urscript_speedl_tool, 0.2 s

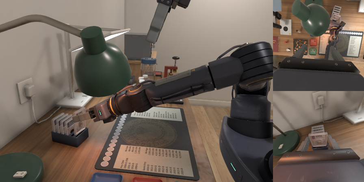R -178 310 607, -88 41 25, 31 11 94, 63. L 38 29 447, -32 95 0, 13 5 99, 84. Camera 415, 1 33 94, 100 -3 0

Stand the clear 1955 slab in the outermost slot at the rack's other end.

speedl(in_tool([-0.006, -0.002, -0.004, 0.00, 0.00, 0.00]), a=5) # right
rq_move(124) # right
speedl(in_tool([0.000, 0.000, 0.000, 0.00, 0.00, 0.00]), a=5) # left
rq_move(61) # left
